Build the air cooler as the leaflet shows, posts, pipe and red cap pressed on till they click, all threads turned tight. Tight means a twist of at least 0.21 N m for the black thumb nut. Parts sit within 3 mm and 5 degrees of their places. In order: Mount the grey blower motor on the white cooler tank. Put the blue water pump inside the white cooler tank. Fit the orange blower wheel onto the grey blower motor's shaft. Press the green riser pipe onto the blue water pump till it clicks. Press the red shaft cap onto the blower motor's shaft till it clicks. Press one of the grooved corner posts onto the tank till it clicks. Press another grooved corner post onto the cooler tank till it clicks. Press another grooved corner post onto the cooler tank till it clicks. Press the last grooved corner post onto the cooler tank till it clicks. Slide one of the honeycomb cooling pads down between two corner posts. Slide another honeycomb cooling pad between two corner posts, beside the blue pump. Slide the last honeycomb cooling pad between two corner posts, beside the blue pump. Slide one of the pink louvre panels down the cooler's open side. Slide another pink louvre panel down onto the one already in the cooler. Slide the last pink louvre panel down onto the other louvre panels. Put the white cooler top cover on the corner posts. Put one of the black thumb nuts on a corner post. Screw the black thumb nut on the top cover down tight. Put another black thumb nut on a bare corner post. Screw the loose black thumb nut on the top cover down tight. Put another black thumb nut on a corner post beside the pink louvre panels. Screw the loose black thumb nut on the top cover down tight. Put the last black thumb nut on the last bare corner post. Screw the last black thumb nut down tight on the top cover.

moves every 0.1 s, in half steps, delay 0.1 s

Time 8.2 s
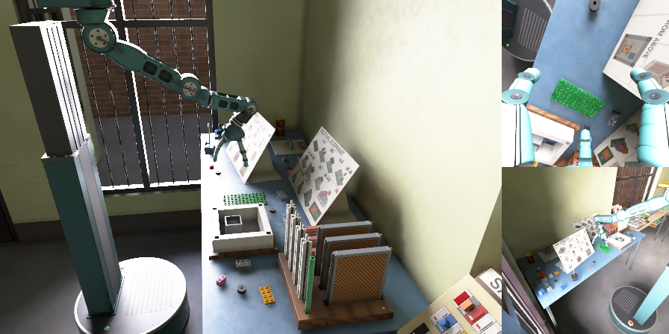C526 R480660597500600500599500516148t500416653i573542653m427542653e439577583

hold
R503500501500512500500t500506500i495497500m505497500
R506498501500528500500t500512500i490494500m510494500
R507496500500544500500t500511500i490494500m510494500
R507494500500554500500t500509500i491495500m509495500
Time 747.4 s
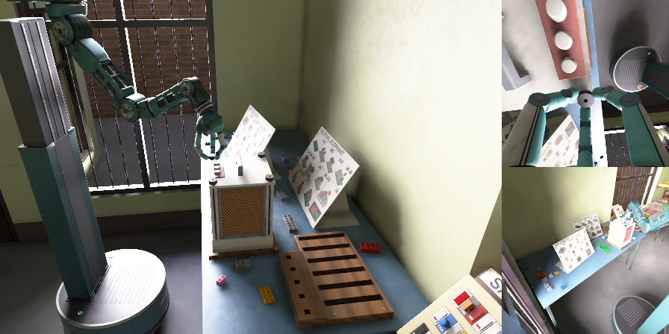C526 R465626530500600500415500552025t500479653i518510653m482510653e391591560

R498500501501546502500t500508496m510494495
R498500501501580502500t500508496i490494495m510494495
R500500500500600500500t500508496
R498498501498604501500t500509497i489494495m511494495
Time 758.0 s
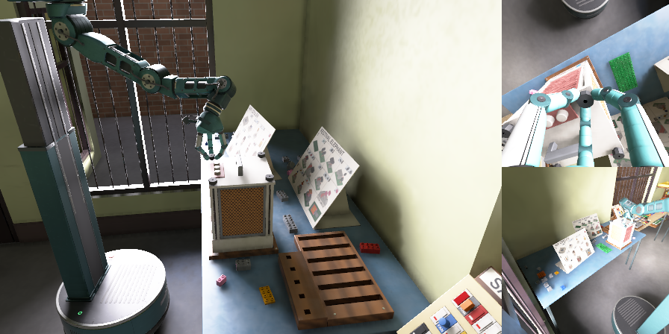C526 R464626530500600500576500565022t500481652i516509652m483510652e414564558

Rt500502499i497498499m503498499
R498498501500498500500t500499500i501500500m499500500
R500498500500494500500t500499500m499501500
R500500500500486500500t500498500i501501500m499501500
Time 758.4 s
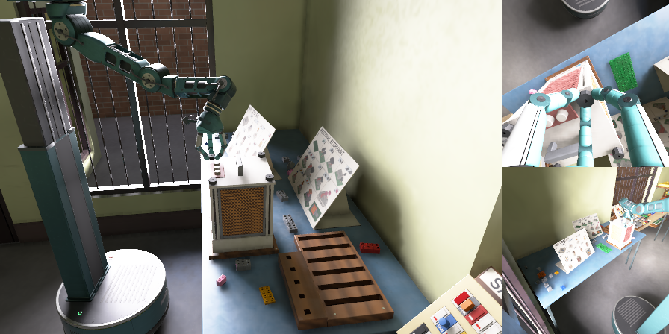C526 R464626530500600500575500566025t500479652i518510652m481511652e414564558

R500500500502454499500t500498500i502501500m498501500
R500500500502420499500t500498500
R498500501500400500500i502501499
R498500501499396498500
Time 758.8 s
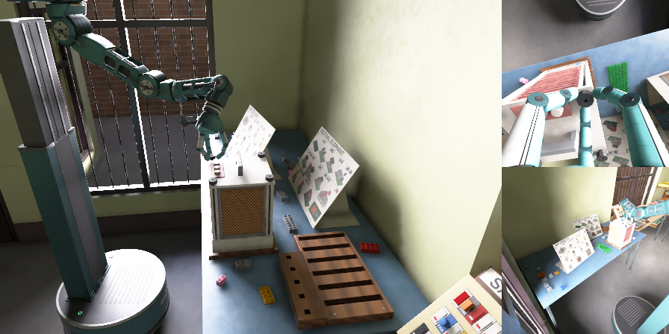C526 R465626530500600501544499590029t500477652i520511652m480512652e407576562

R497500499499396498500t500499500
R497500499500398500500t500498500i501501501m499500500
R499500498498396501500
R499502498500396500500m499501500
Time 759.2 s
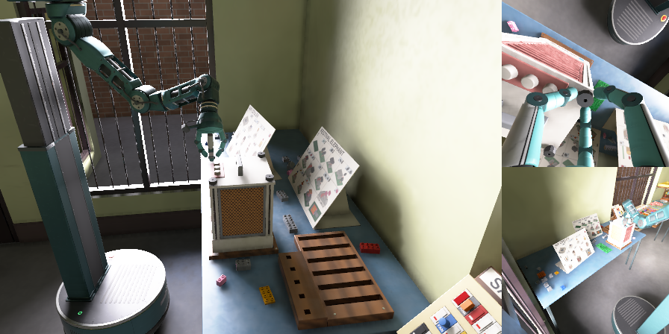C526 R464626530500600501472499596032t500476652i521512652m479512652e397587563

R500502500500396500500
R499500498499404498500
R499498498499438498500
Ri501500500
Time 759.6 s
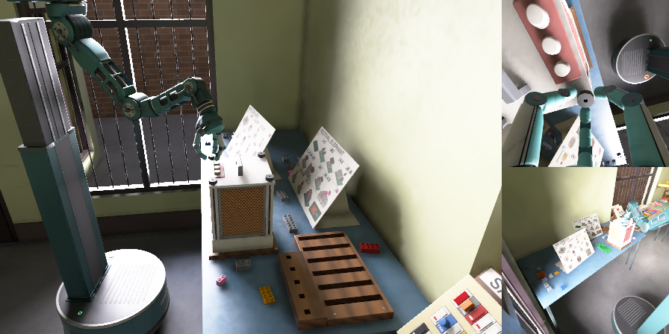C526 R464626529500600500417500555033t500475652i521512653m478513652e391591560

hold
hold
Rt500505500i495497500m504498500
Ri495497500
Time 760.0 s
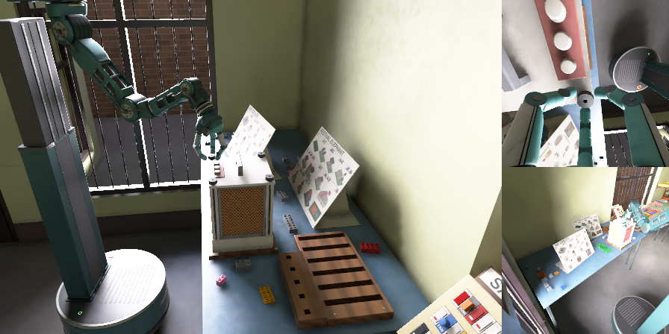C526 R465626529500600500414500552034t500475652i522513653m478513652e391591560

R498500501500504500500t500505500m504498500
R500500500500514500500t500502499i496498498m504498498
R501500502500546500500t500506498i492495496m508495497
R501500502500580500500t500507497i490494495m510494496
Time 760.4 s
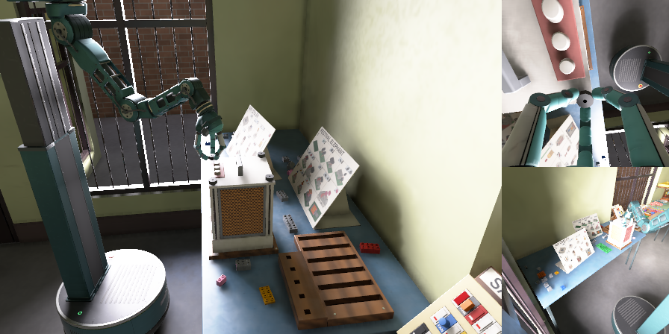C526 R464626529500600500418500558024t500480652i517510652m482510652e392591561

R501500502500600500500t500508496i489494495m511494495
R500500500500604500500t500509496i488493494m512493494
R502498499500604500500t500511495i487492493m513492493
R502498499498604501500t500512495i486492492m514491492
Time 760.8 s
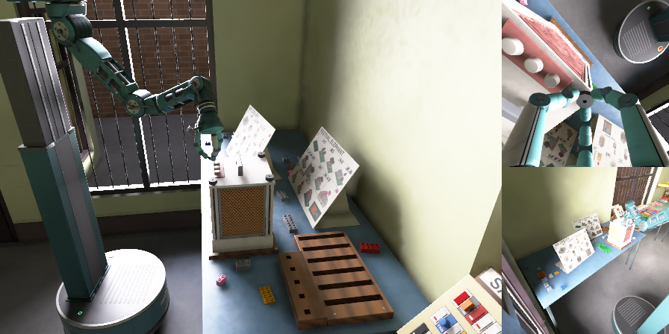C526 R464626530500600501474499597022t500480652i516509652m483510652e399585563

R502498499498604501500
R502498499500604500500
R502498499500604500500
R499498498500596500500
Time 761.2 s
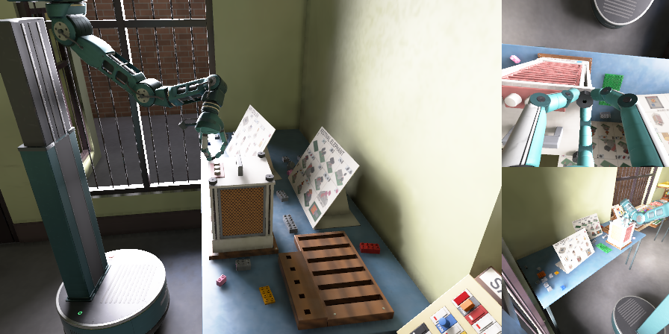C526 R464626530500600500547500588021t500481652i516509652m484509652e410572561

R499498498500562500500
R499498498500526500500t500510495i489493494m511493494
Rt500511495i487492493m513492493
Ri486491492m514491492
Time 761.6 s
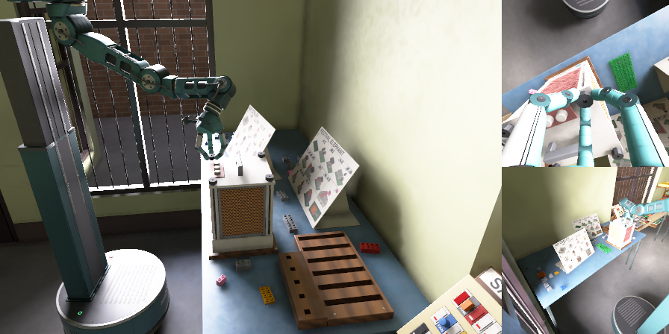C526 R464626530500600500576500565021t500481652i516509652m483510652e414564559

Rt500509496i490493495m511493495
Rt500503499i496498499m504498499
R499498498500498500500t500499500i501500500m499500500
R499498498500494500500t500499500i501501500m499501500
R500500500500486500500t500498499i501501499m499501499
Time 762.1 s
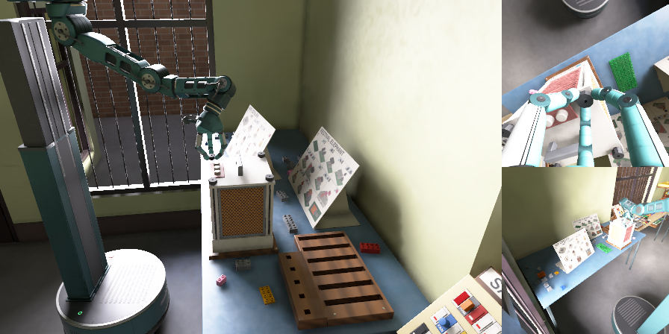C526 R464626530500600500575500566025t500480652i518510652m482510652e414565559

R500500500502454499500t500497499i501501499m498501499
R500500500502418499500t500497500i502501499
R498500501500400500500
R498500501498396501500
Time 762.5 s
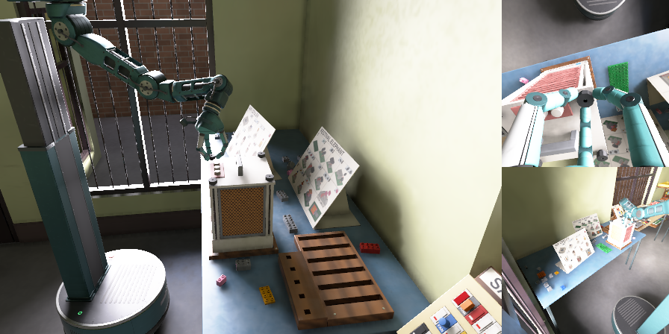C526 R465626529500600501543499590029t500477651i520511651m480511651e407576562

R498502501498396501500i502501501m499501501
R500502500500396500500t500499501
R499500498500398500500m499501501
R499500498500398500500
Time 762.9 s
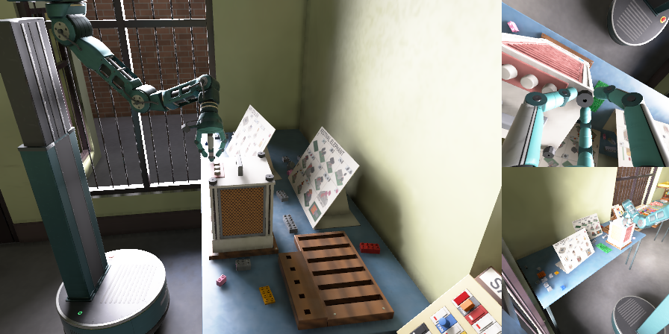C526 R465626530500600500471500596032t500476652i521512652m479512652e397587563

R497500499500398500500
R499500498501404497500
R499500498501436497500
R500500500
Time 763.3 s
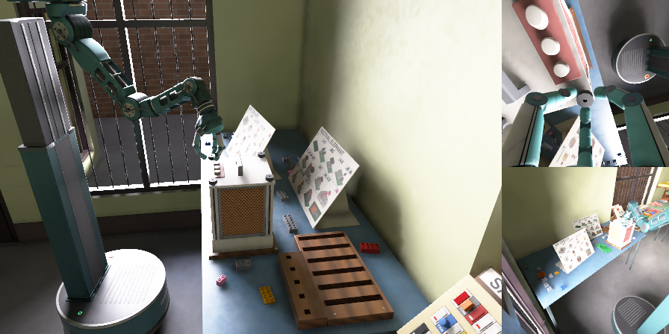C526 R464626529500600500417500555033t500475653i521512652m479512653e391591560

hold
hold
hold
hold
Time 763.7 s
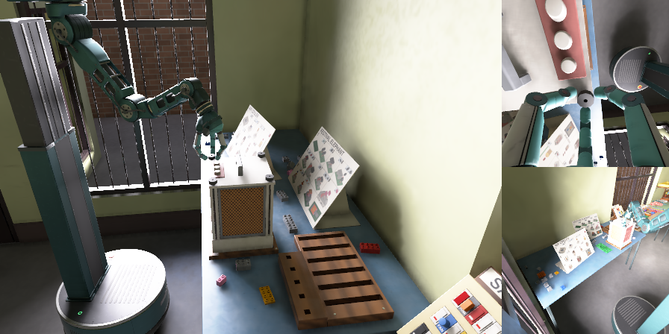C526 R465626530500600500414500551033t500475653i521512652m479512653e391591560

Rt500505500i496498500m504497500
R499500498500502500500
R500500500500504500500i496498500
R500500500500514500500t500503498i496498498m504498498
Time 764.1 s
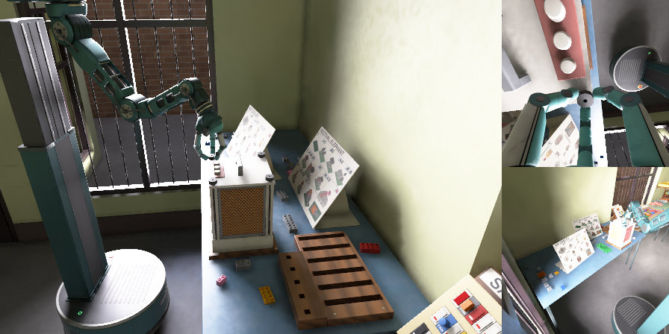C526 R465626529500600500415500553025t500479653i518511652m482510653e391591560

R498500501501546502500t500508496i491495495m509495495
R498500501501580502500t500511495i488493493m513493493
R501500502498600501500t500508497i491495496m510494495
R501498502498604501500t500508497i491495496m511494495
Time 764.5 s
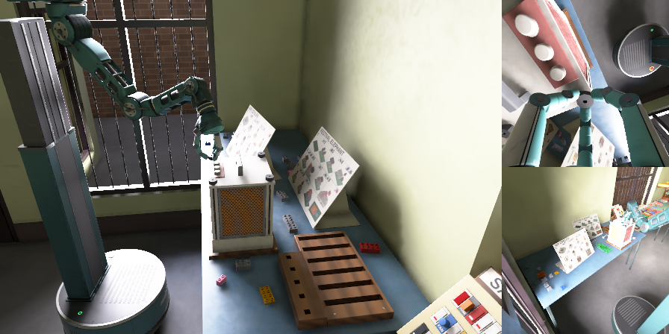C526 R464626529500600501449499586022t500481652i516509651m483510652e395589562

R501498502498604501500t500509496i489494495m512493494
R501498502500604500500t500511495i488493494m514492493
R500498500500604500500i487492493m515491492
R500498500500604500500
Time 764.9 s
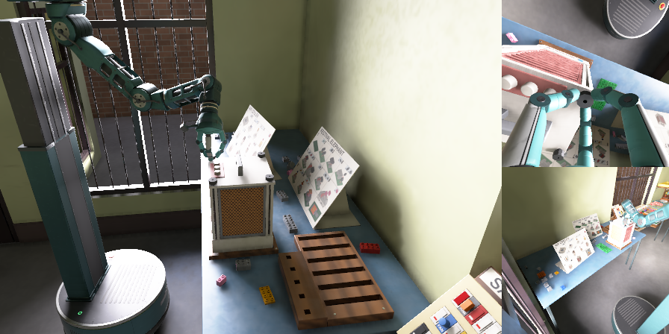C526 R464626530500600501521499598021t500481652i516509651m483510652e405579562

R502498499498602501500
R502498499498596501500
R500498500500562500500
R499498498500526500500
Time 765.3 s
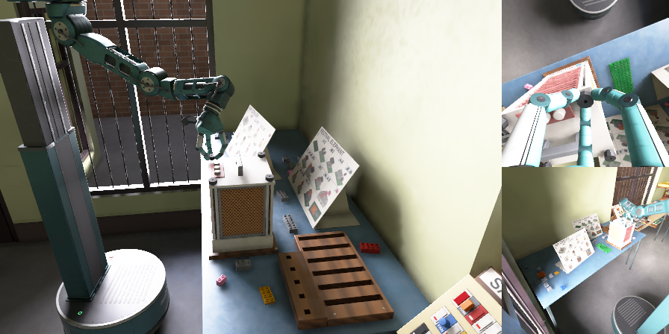C526 R464626530500600500574500567021t500481652i516509651m483510652e414565559

Rt500509496i490494495m512493494
Rt500507497i492495496m509494495
Rt500506498i493496497m508495496
Rt500502499i498499499m503498499
R500498500500498500500t500499500i501500500m500500499
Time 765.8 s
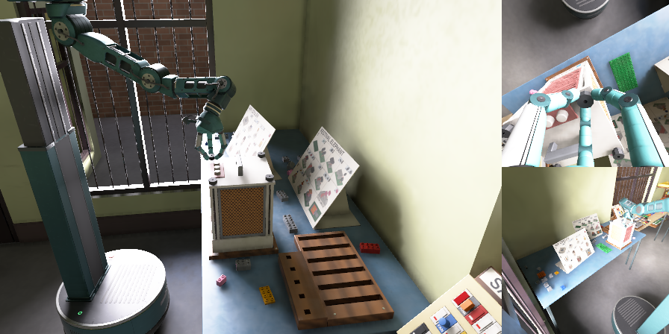C526 R464626530500600500576500566023t500481652i517510651m483510652e414564558

R500498500500494500500m499500500
R500500500500486500500t500498500i501501500m499501500
R500500500502454499500t500498500i502501500m498501500
R500500500502420499500t500498500
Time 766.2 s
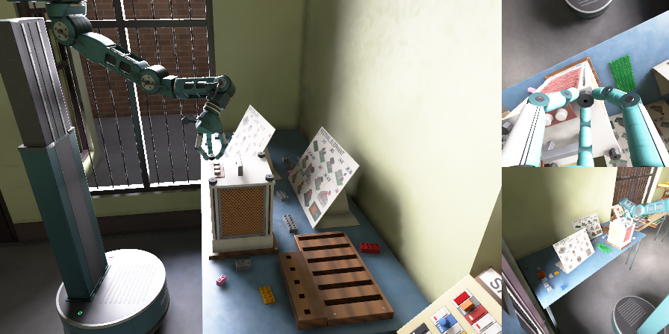C526 R465626529500600500565500576027t500478652i519511652m481511652e412568559

R498502501500400500500
R498500501500396500500t500498500i501501500m498501500
R498500501500396500500
R499500498499396498500t500498500i502501500
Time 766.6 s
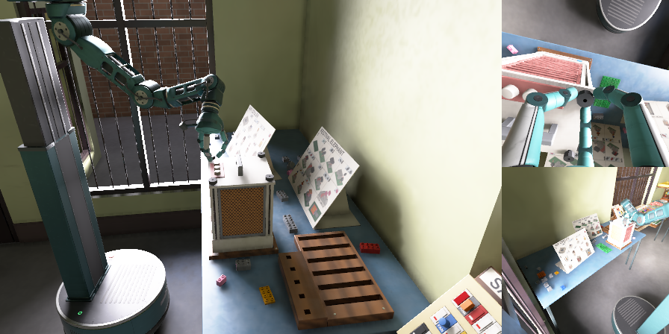C526 R465626530500600501499499600031t500476652i520512652m479512652e402582563

R499502498499398498500
R497500499500398500500
R498500501500396500500i501500501m499500501
R499500498499404498500
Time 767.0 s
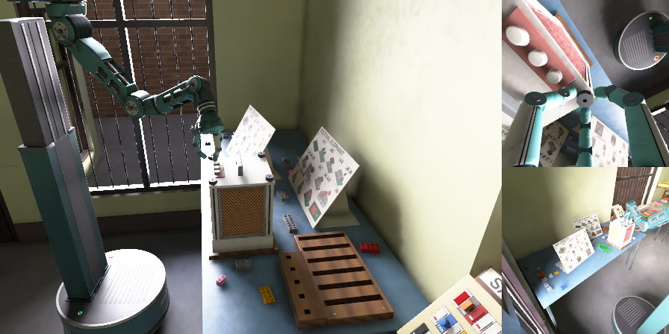C526 R464626530500600501432499573034t500475652i522513652m479512652e393590561

R501500497499438498500
R500500500500474500500
R500500500
hold
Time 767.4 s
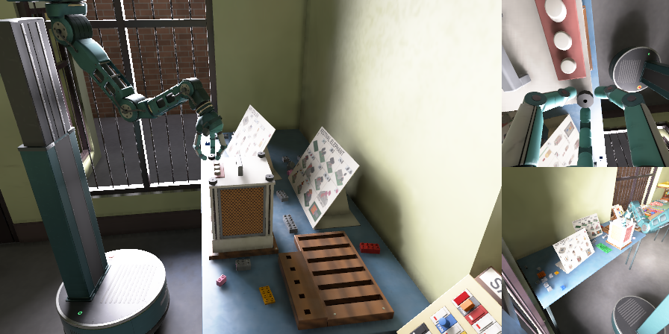C526 R464626530500600500414500551034t500475652i522513653m478513653e391591560

R500500500500502500500t500502501i497498500m503498500
Rt500504501i495497500m505497500
R500500500500502500500t500505500
R500500500500504500500t500503499i496498499m504498499
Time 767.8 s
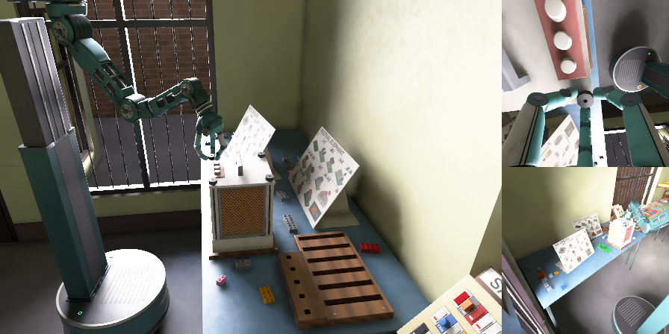C526 R464626529500600500414500552026t500478653i518511653m481511653e391591560

R500500500500514500500t500507497i492495496m509495496
R500500500500546500500t500502500i499499500m502499500
R500500500500580500500t500501500i498499500m503498499
R500500500500600500500t500506498i492495497m509495496
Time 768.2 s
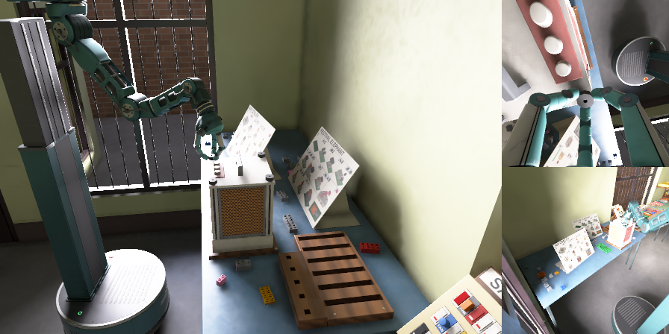C526 R465626530500600500434500575024t500479653i518510653m482510653e393590561

R498500501500604500500t500510495i486492492m514492492
R500500500500604500500t500508496i489494494m511494494
R500498500501604502500t500506497i493496496m508495496
R500498500498604501500i492495496
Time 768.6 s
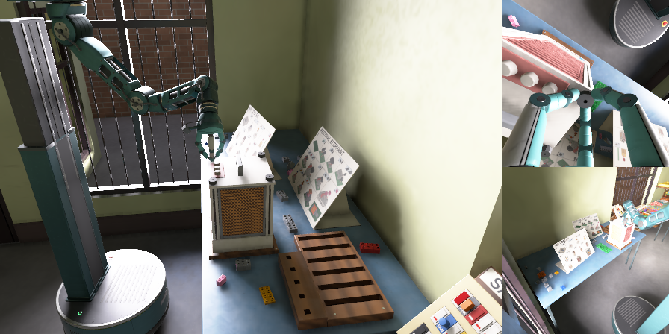C526 R464626529500600501502499600022t500480652i516510652m483510652e402582563

R500498500498604501500t500509496i488493494m512493494
R500498500500602500500t500511495i485491492m515491492
R500498500500596500500
R500498500500562500500
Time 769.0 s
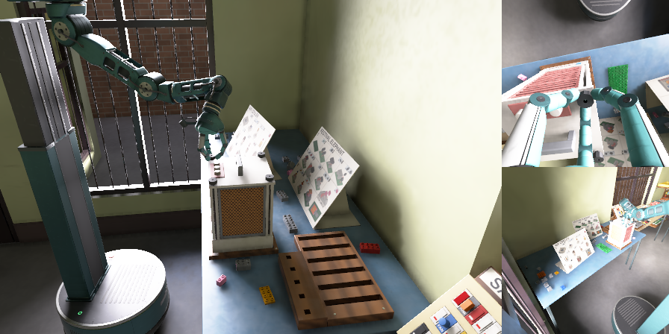C526 R465626529500600500568500574022t500481652i516509652m484509652e412567559

R498498501500526500500
Rt500509496i488493493m512493494
Rt500507497i490494495m510494495
hold
R500498500
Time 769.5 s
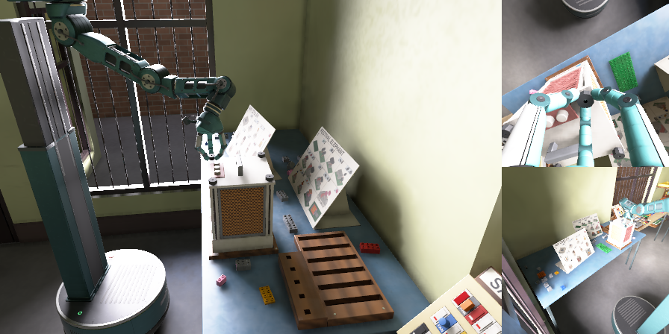C526 R464626529500600500576500565022t500480652i516509652m483510652e414564558

Rt500504499i495497498m505497498
R500498500500498500500t500501500i499500500m501500500
R500498500500496500500t500499500i501500500m499500500
R500498500500494500500t500499500i501501500m499501500
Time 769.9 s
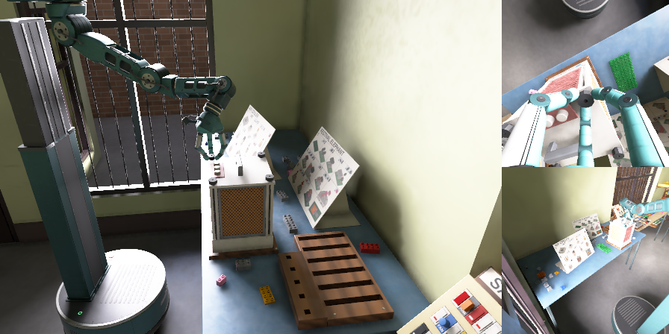C526 R464626529500600500575500566025t500479652i518510653m482510653e414564558

R500500500500472500500t500498499i501501499m498501499
R501500502500434500500t500497499i502501499m498501499
R498502501500408500500m498501500
R497500499500398500500t500499500i502501500m497501500
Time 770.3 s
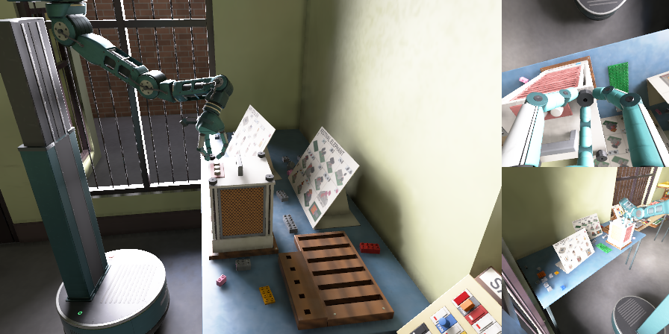C526 R465626530500600501543499590029t500476651i520511652m480511652e409574561

R497500499500396500500t500499500i502501500
R498500501500396500500t500499500
R497500499499398498500t500499501
R499500498499398498500
